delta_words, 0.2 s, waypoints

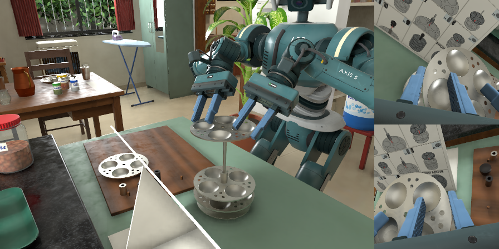R 32 247 642, -35 69 -63, -70 25 67, 36. L 125 244 562, -61 68 -41, -72 -26 64, 36. Base. Camera 1270, -1 38 93, 100 3 0

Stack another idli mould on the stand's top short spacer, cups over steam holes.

R right 9 down 8 near 8 tipnear 1 ccw 1 tipright 1 close 2 L left 1 down 10 away 1 cw 1 tipleft 1 close 2 B500500500
